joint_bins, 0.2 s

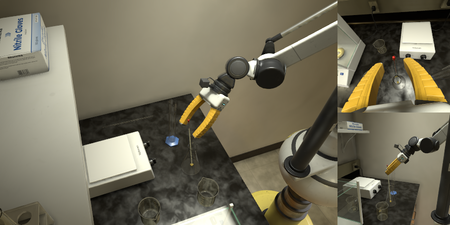R joints -61 9 133 34 60 126, 179 532 1153, -19 67 -72, 96 27 0, 53. Torso joints 209. Camera -352 789 1860, 65 -22 -73, -33 -94 0

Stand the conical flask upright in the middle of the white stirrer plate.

131 144 157 135 127 123 151 128
